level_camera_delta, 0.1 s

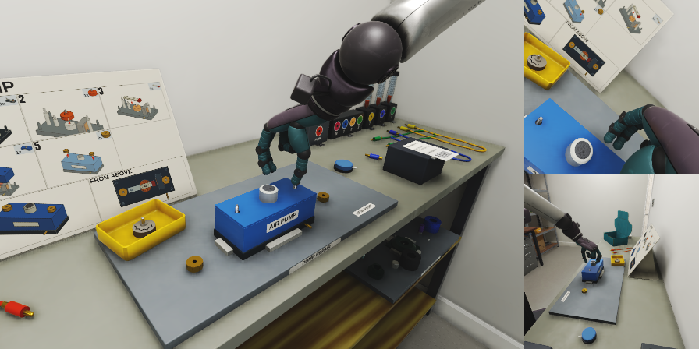R 47 246 508, 0 100 0, -74 0 68, 44, tips 15 17 124, 24 76 125, 7 76 125, -10 40 66, -21 39 60. Camera 369, 2 45 90, 100 -5 0

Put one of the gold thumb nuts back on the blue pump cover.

R548508542500477500493t500504500i500498500m500498500r500500500l500500499
